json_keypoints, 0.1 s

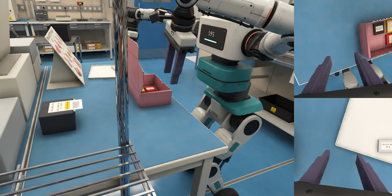R 502 -297 112, 17 1 -99, 3 -100 0, 64. L 465 252 202, -1 -26 -96, -3 -96 26, 56. Base. Camera 746 837 431, -28 -85 -45, -95 30 3
{"right": {"points": [481.4, -297.7, 230.5, 500.8, -255.1, 112.3, 503.0, -339.0, 112.2]}, "left": {"points": [466.0, 283.3, 317.3, 463.9, 215.1, 211.5, 465.9, 288.5, 191.5]}, "base": [0.0, 0.0, 0.000]}

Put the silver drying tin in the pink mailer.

{"right": {"points": [498.6, -351.3, 228.4, 517.7, -309.4, 109.9, 520.7, -393.3, 110.5]}, "left": {"points": [466.3, 283.3, 317.4, 464.2, 215.2, 211.5, 466.2, 288.6, 191.6]}}
